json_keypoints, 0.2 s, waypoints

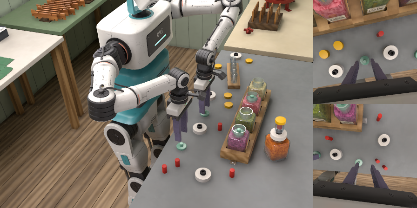R 340 -240 110, 0 0 -100, 0 -100 0, 46. L 331 28 42, 0 0 -100, 0 -100 0, 46. Base. Camera 825 -1224 1096, -41 68 -61, 89 46 -8
{"right": {"points": [339.9, -239.7, 229.8, 339.9, -207.0, 109.7, 340.2, -272.9, 109.8]}, "left": {"points": [331.0, 28.5, 161.7, 330.9, -4.7, 41.8, 331.0, 61.3, 41.6]}, "base": [0.0, 0.0, 0.000]}

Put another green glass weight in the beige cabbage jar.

{"right": {"points": [339.9, -239.7, 229.5, 340.0, -207.0, 109.5, 340.2, -272.9, 109.6]}, "left": {"points": [331.5, 29.5, 148.7, 331.4, -3.8, 28.8, 331.3, 62.2, 28.6]}}
